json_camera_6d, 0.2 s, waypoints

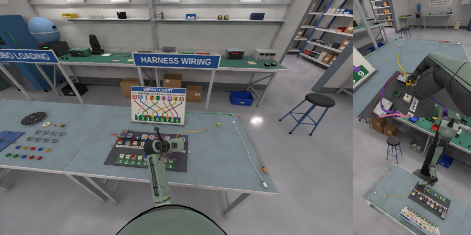R -3 168 847, -3 18 98, 100 -1 4, 3, tips 19 40 149, 22 69 150, 8 54 76, -13 52 67. Base. Head -6 42. Camera 1580, 0 -74 -67
{"arm": {"position": [-0.003, 0.168, 0.847], "rotation": [-0.020, -0.984, 0.175, 0.999, -0.014, 0.037], "gripper": 0.003, "thumb": [0.019, 0.040, 0.149], "index": [0.022, 0.069, 0.150], "middle": [0.008, 0.054, 0.076], "ring": [-0.013, 0.052, 0.067]}, "base": [0.000, 0.000, 0.000], "head": [-0.099, 0.733]}

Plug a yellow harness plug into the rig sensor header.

{"arm": {"position": [-0.003, 0.171, 0.850], "rotation": [-0.021, -0.984, 0.175, 0.999, -0.014, 0.042], "gripper": 0.000, "thumb": [0.020, 0.047, 0.147], "index": [0.022, 0.063, 0.148], "middle": [0.008, 0.054, 0.076], "ring": [-0.013, 0.052, 0.067]}, "base": [0.000, 0.000, 0.000], "head": [-0.116, 0.733]}
